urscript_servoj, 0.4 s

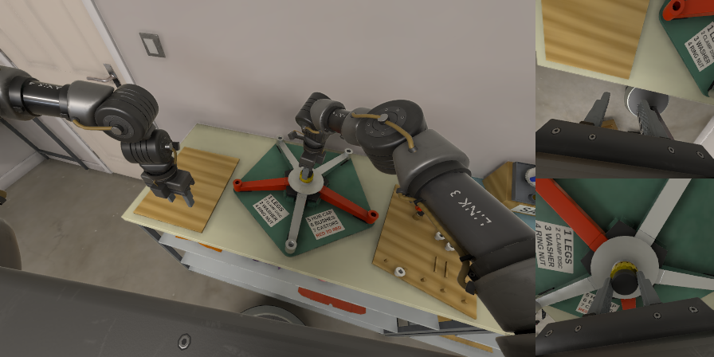R joints 87 -12 -131 37 -61 29 75, 642 -55 110, 0 0 -100, 95 -31 0, 41. L joints 104 48 -116 131 -73 -3 -16, 396 311 204, 0 0 -100, -12 -99 0, 51. Torso joints 841. Base. Head 9 52. Camera 119 13 711, 61 10 -79, 16 -99 0
servoj([1.5192, -0.2040, -2.2863, 0.6406, -1.0580, 0.5109, 1.3138]) # right
rq_move(161) # right
servoj([1.8134, 0.8389, -2.0169, 2.2853, -1.2702, -0.0480, -0.2841]) # left
rq_move(137) # left
set_torso([0.841])
set_base([0.000, 0.000, 0.0000])
set_head([0.1605, 0.9067])

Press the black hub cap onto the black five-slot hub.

servoj([1.5452, -0.1801, -2.2448, 0.7058, -1.0806, 0.4684, 1.3272]) # right
rq_move(187) # right
servoj([1.8179, 0.8403, -2.0157, 2.2908, -1.2724, -0.0454, -0.2799]) # left
set_base([0.000, 0.000, -0.0001])
